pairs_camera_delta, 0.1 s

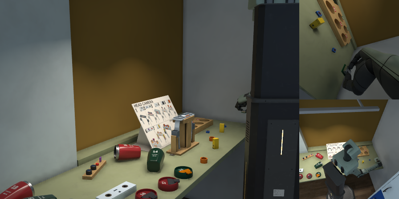R 698 85 2136, 21 78 59, -87 -13 48, 9, tips 23 36 129, 24 73 131, 8 54 76, -13 52 68. Base. Camera 1327, -1 -99 -16

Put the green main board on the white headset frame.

position x=-49 y=-27 z=-25 rotation rx=-0.1 ry=-0.1 rz=+0.1 grip=-9 thumb thumb_x=+1 thumb_y=+7 thumb_z=-3 index index_x=+1 index_y=-8 index_z=-4 middle middle_x=+0 middle_y=-1 middle_z=+1 ring ring_x=+0 ring_y=+0 ring_z=+0 | base forward=+0 left=+0 turn_left=+0.0
